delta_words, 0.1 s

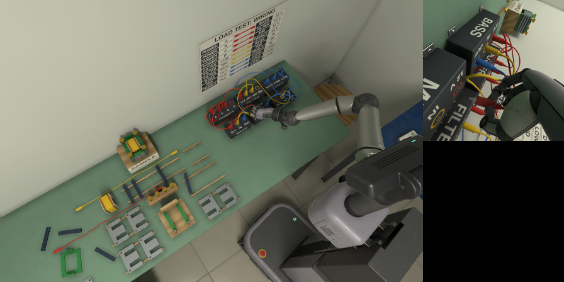R 218 1241 712, -36 48 80, -93 -10 -36, 2, tips 12 27 90, 17 46 92, 5 38 53, -9 37 47. Base. Camera 1329, 1 92 40, 100 -1 0

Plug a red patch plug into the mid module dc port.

R down 8 tipaway 0 close 2t503505499i500495498m500500500r500500500 B500500500
